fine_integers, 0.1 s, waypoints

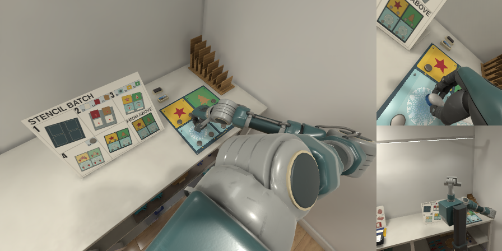R 318 -389 69, 1 -1 -100, 98 -20 1, 16, tips 15 28 124, 24 59 126, 6 59 125, -10 43 56, -22 42 51. Base. Head -49 57. Camera 95 -58 673, 36 -41 -84, -76 -66 0
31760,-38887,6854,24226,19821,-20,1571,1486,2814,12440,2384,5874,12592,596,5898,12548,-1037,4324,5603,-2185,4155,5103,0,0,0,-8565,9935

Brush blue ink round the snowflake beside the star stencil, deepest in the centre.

31430,-38715,6742,24249,19850,-72,80,1882,4523,11934,2085,4377,11993,594,5696,12446,-1051,4354,5584,-2127,4109,5193,-9,-54,1,-8650,9932
